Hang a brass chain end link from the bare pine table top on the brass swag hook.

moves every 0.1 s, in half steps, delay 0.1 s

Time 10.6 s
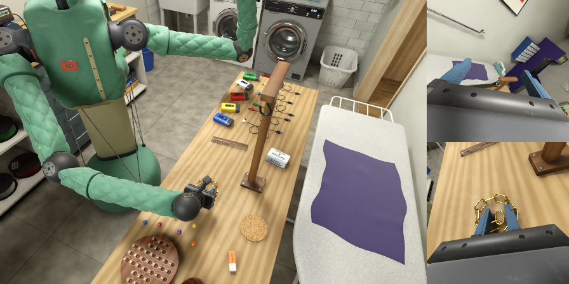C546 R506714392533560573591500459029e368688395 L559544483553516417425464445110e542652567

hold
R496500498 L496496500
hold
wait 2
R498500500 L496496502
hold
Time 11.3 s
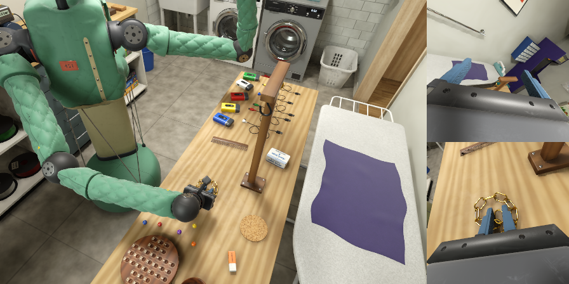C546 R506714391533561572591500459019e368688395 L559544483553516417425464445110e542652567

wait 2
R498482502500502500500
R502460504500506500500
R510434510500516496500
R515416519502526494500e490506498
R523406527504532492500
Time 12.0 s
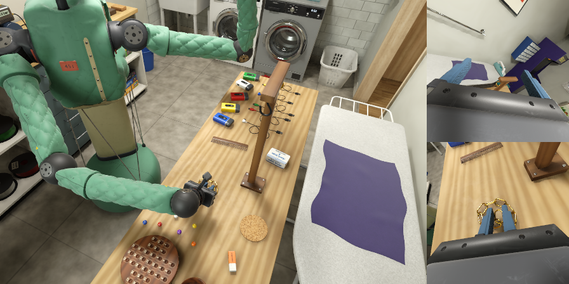C546 R507707392538561570588499453019e366687393 L559544483553516417425464445110e542652567

R530404535504534492500
R536404540504536492500
R540406542504538492500
R540410544504538492500e518496507
R540410546502536492500e524492509 L496496502
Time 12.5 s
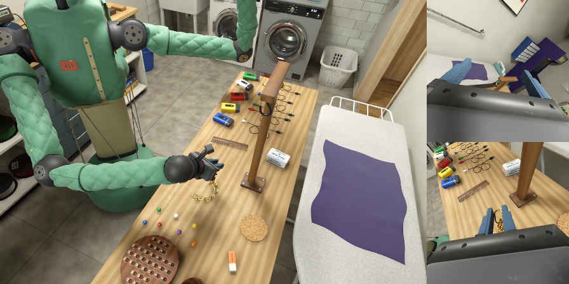C546 R516682401562555555568497427019e362688391 L559544483553516417425464445110e542652567

R542408548502536492500
R542406548502538492500
R540410546504538492500
R540410544504538492500e547472518
R536410540502536492500e553472524
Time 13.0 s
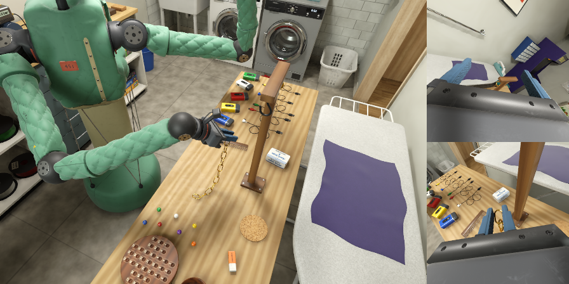C546 R528658414581549531538496408019e368682391 L559544483553516417425464445110e542652567

R536406540502536492500e559468529
R533402533502538492500e555444514
R531398531504538492500e546402492
R527396523504538492500e537366478
R521396515502536492500e531354479
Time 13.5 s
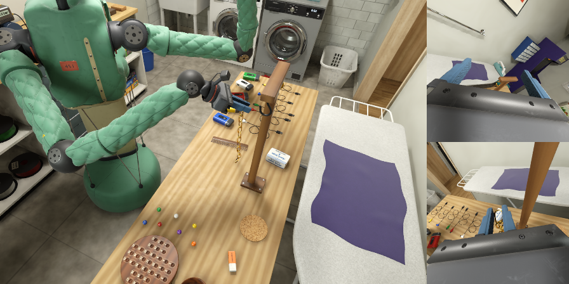C546 R539632423590543502504497400019e381667394 L559544483553516417425464445110e542652567

R514406509502532494500e530362491
R510418506502526496500e520376497
R504440504502514498500e510402498
R500458500500506498500e504422498
R498478498e506456502
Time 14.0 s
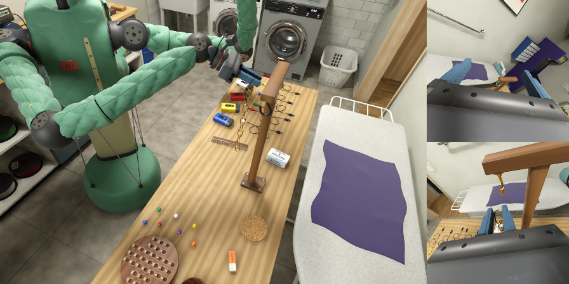C546 R544610426590539479478500403019e385632389 L559544483553516417425464445110e542652567

hold
hold
hold
R496496504
hold
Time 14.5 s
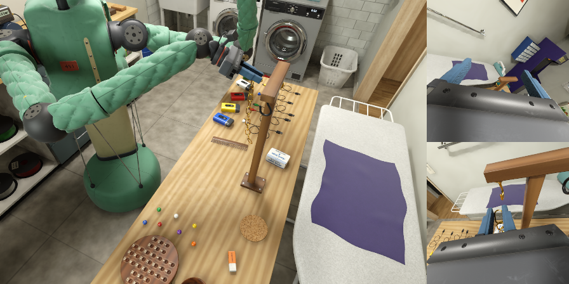C546 R544608425590538479477500403019e384626388 L559544483553516417425464445110e542652567

hold
R494496502
hold
hold
hold
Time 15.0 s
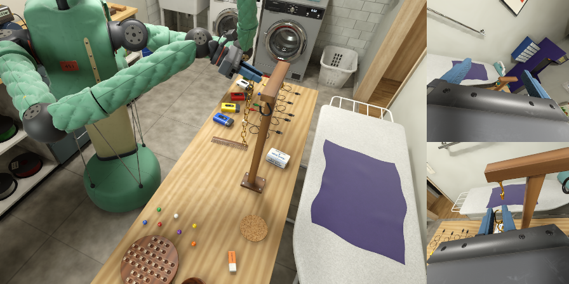C546 R544608426590538479477500403019e384626388 L559544483553516417425464445110e542652567

hold
hold
hold
hold
hold
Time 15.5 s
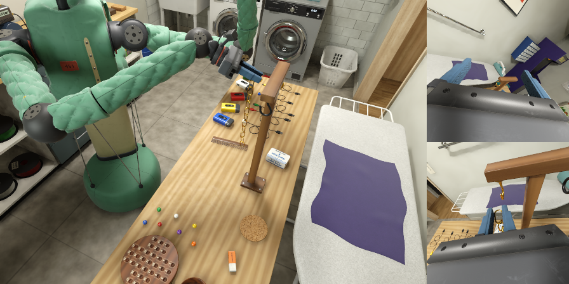C546 R544608426590538479477500403019e384626388 L559544483553516417425464445110e542652567

hold
hold
hold
R504486498
R510476492
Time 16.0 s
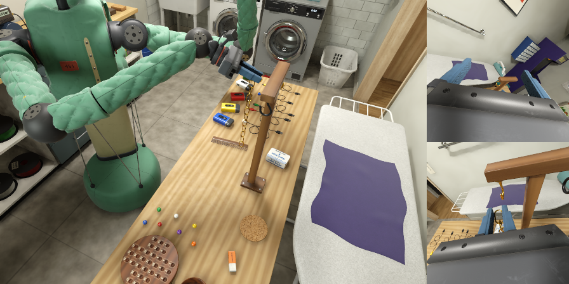C546 R544608426590538479477500403019e384626388 L559544483553516417425464445110e542652567

R514472491502500500500
R519472489
R521478489
R521488489
R521494489e521486519
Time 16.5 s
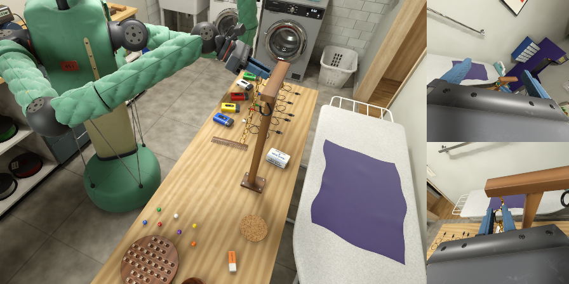C546 R549602422590539479477501403019e388622391 L559544483553516417425464445110e542652567

R518500493e517482517
R512506495e513482513
R506514496e514488511
R504516498e514500511
R504520498
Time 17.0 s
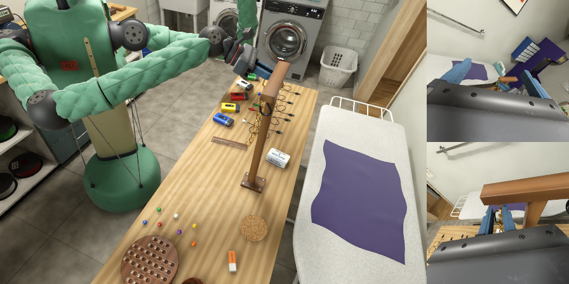C546 R554604420590538479477500403019e389617392 L559544483553516417425464445110e542651567

R502516498
R500512500
R498506502
hold
hold
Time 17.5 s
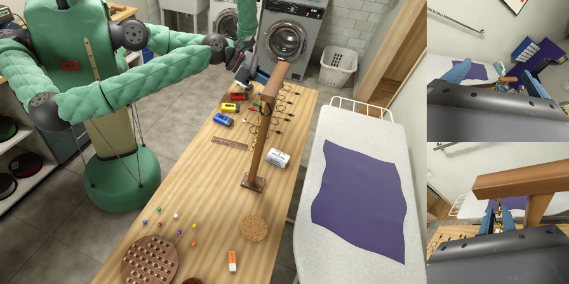C546 R555609419590538479477501403019e389619392 L559544483553516417425464445110e542652567

hold
hold
hold
hold
hold
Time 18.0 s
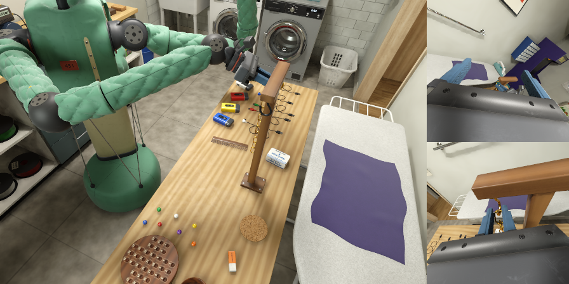C546 R555609419590538479477501403019e389619392 L559544483553516417425464445110e542652567

R498496502500500500515
hold
R496496502
hold
R490494502500500500516
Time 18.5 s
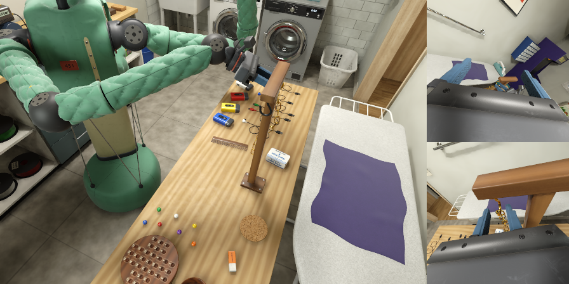C546 R556609419590539479477501403034e389619392 L559544483553516417425464445110e542652567

R478488505
R460480510500500502500
R441474513502500508500
R429472517503500514500
R427472519505500518500
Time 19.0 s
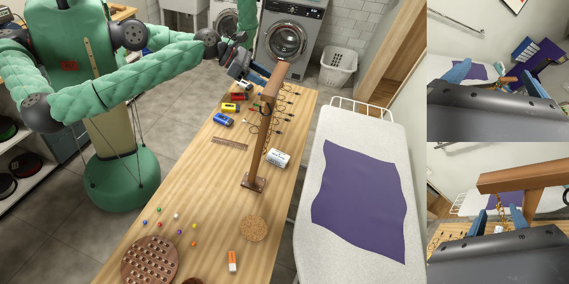C546 R548606421589541479477500403050e385617389 L559544483553516417425464445110e542652567

R433474517505500522500
R447480514505500520500
R466486510503500514500
R484494505502500508500
hold
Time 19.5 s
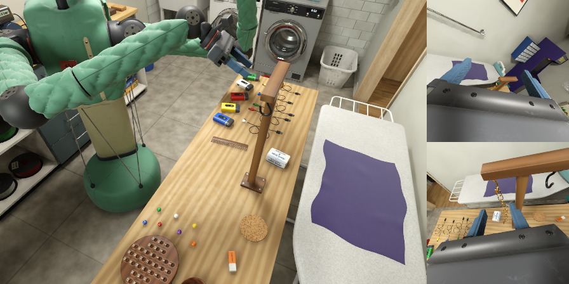C546 R533601425581556481477501403050e379609385 L559544483553516417425464445110e542652567

hold
hold
hold
hold
hold
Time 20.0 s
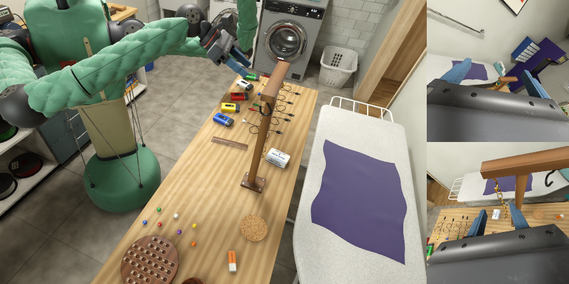C546 R532601425580557481477500403050e379609385 L559544483553516417425464445110e542652567

hold
hold
hold
hold
hold
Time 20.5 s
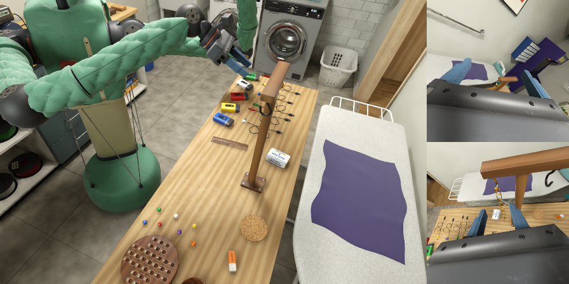C546 R532601425580557481477500403050e379609385 L559544483553516417425464445110e542652567

hold
hold
hold
hold
hold
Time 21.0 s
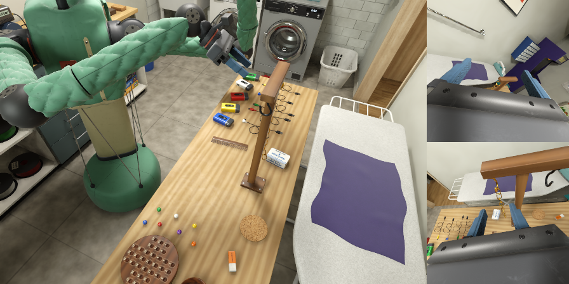C546 R532601425580557481477500403050e379609385 L559544483553516417425464445110e542652567

hold
hold
hold
hold
hold
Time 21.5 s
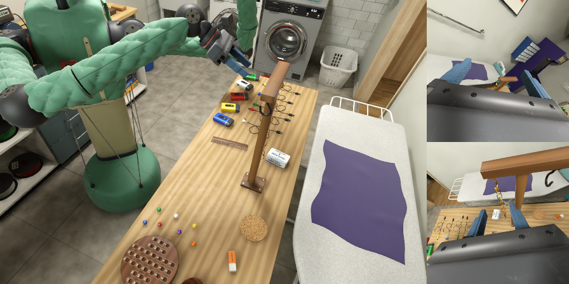C546 R532601425580557481477500403050e379609385 L559544483553516417425464445110e542652567

hold
hold
hold
hold
hold
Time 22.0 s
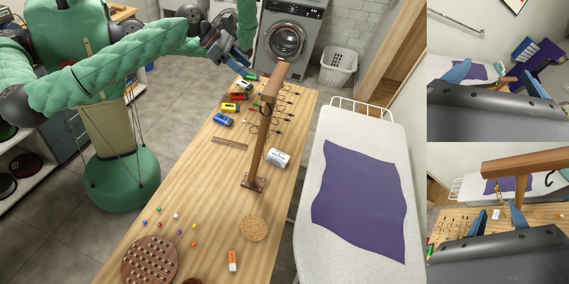C546 R532601425580557481477500403050e379609385 L559544483553516417425464445110e542652567

done
